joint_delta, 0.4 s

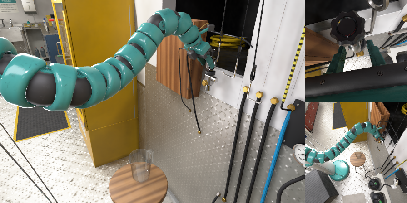R joints 22 22 -27 15 -35 -31 10, 867 -71 1243, 65 -1 -76, -1 -100 1, 46. Torso joints 852. Camera 249 -695 1488, 43 78 -45, 87 -48 0

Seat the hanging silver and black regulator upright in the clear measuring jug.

R500500500500501500500460
